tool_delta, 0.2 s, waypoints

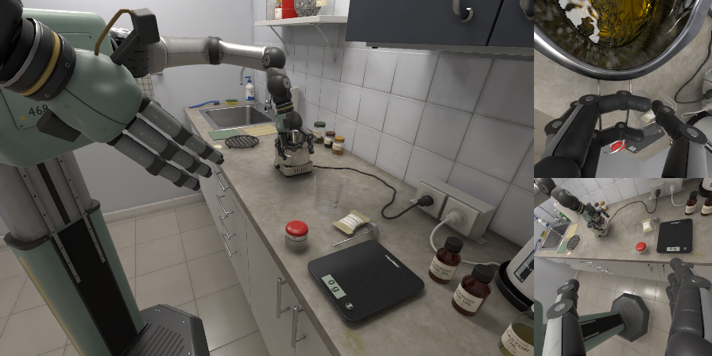R -128 121 343, 39 63 67, 61 36 -70, 126, tips 0 -75 145, 23 74 147, 0 74 147, -23 74 147. L 103 370 847, 28 94 -17, 93 -31 -18, 79, tips 0 51 145, 23 20 112, 0 -46 147, -23 20 112. Camera 512, 0 48 87, 100 1 0

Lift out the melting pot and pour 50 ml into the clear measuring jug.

R500500500500500500500 L500500501500500500500t500500500i500500500m500500500r500500500
